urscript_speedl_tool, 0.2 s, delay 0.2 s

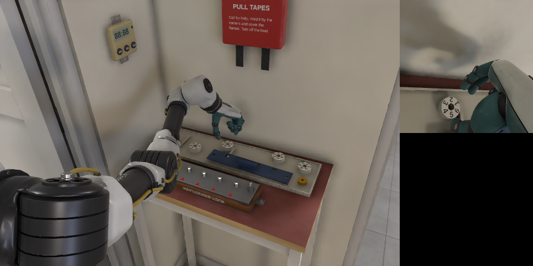R 51 593 905, 0 100 0, 86 0 51, 47, tips 15 16 124, 23 77 125, 6 78 125, -10 40 66, -22 39 60. Base. Camera 1525, -4 54 84, 100 6 0

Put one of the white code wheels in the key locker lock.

speedl(in_tool([0.003, 0.006, 0.104, 0.00, 0.00, 0.00]), a=5)
rq_move(130)
set_thumb([0.000, 0.000, 0.000])
set_index([0.000, 0.000, 0.000])
set_middle([0.000, 0.000, 0.000])
set_ring([0.000, 0.000, 0.000])
set_little([0.000, 0.000, 0.000])
set_base([0.000, 0.000, 0.00])
